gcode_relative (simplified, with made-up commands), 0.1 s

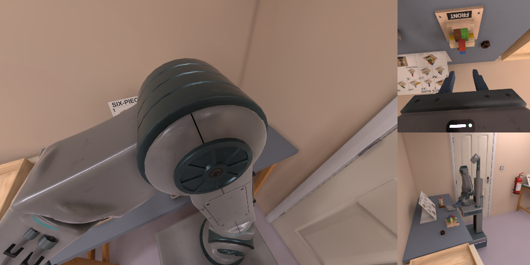R 282 385 212, 78 3 -62, -4 100 0, 43. Base. Camera -2 119 635, 65 -27 -71, -39 -92 0

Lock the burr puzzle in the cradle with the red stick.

M2
